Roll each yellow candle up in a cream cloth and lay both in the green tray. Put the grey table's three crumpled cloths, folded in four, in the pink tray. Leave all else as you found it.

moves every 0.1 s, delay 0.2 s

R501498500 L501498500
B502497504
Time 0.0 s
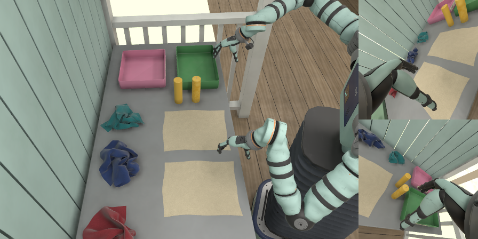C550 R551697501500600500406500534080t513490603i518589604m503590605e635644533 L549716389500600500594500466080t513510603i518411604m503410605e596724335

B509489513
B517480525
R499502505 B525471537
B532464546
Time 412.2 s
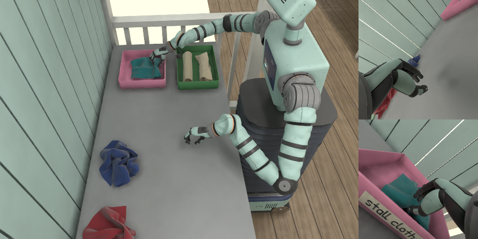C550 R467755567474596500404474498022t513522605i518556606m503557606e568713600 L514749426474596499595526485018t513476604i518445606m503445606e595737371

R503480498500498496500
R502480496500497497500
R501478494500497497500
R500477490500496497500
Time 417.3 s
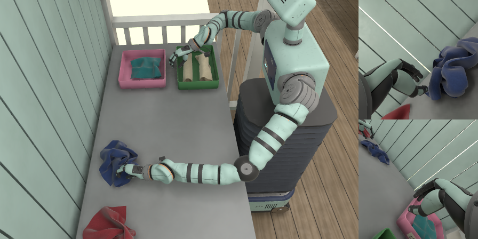C550 R496725523467594491410466474022t513522605i518556606m503557606e563708599 L443757390443582506581558490020t513477604i518444606m503444606e559721377

L501506501
L501506501
L501505501
L501503501
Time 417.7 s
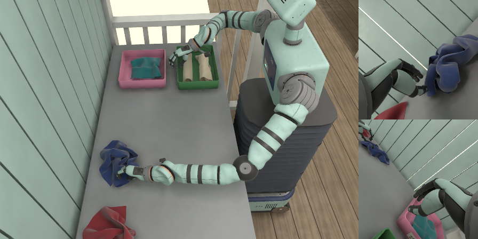C550 R496725523467594491410466474022t513522605i518556606m503557606e563708599 L444761390443582506581558490020t513477604i518444606m503444606e558722378

L501503500
L500502501
L500500501
hold
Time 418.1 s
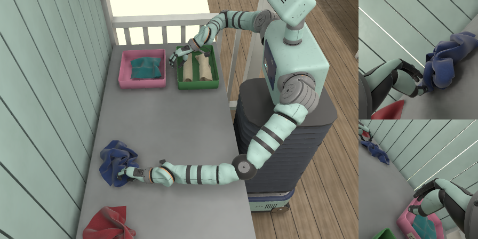C550 R496725523467594491410466474022t513522605i518556606m503557606e563708599 L443763390443582506581558490020t513477604i518444606m503444606e557721379

hold
L501499501500500497500
L500499501499500494500
L499498500499500490500
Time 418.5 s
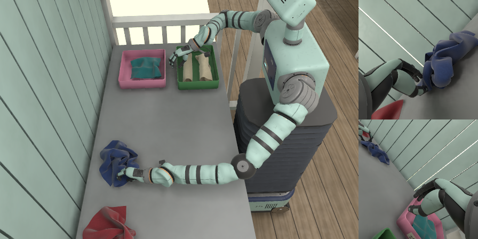C550 R496725523467594491410466474022t513522605i518556606m503557606e563708599 L443764390443582506581558490020t513477604i518444606m503444606e557721379

L499499500499500488500
L499499500498500487500
L499498500498500486500
L500498500498500486500
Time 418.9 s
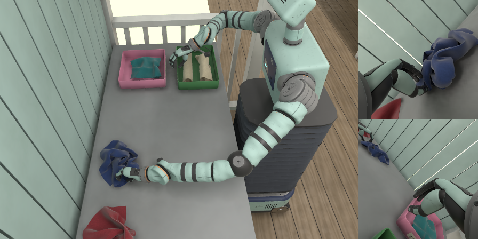C550 R496725523467594491410466474022t513522605i518556606m503557606e563708599 L442765390454589505588546490020t513477604i518444606m503444606e552714378

L499498500498500487500
L499499501499500489500
L501499502499500492500
L502498501499500496500
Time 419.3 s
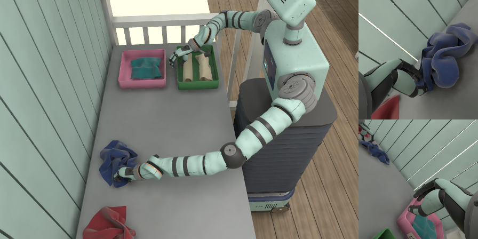C550 R496725523467594491410466474022t513522605i518556606m503557606e563708599 L442765390475597503596525489020t513477604i518444606m503444606e544705383

hold
hold
hold
Lt500495500i500506500m500506500
